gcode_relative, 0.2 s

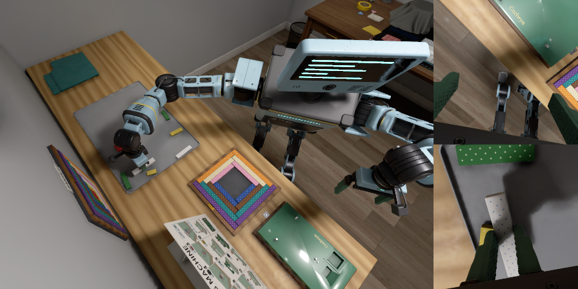R 472 -604 52, 0 1 -100, -54 -84 -1, 21. L 478 182 295, 0 0 -100, 0 -100 0, 110. Base. Camera 825 -191 948, -52 -12 -85, -26 96 3

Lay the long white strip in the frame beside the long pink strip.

T1 G91 G1 X-5.1 Y31.6 Z9.8 A-0.1 B-0.1 C6.8 S12.9
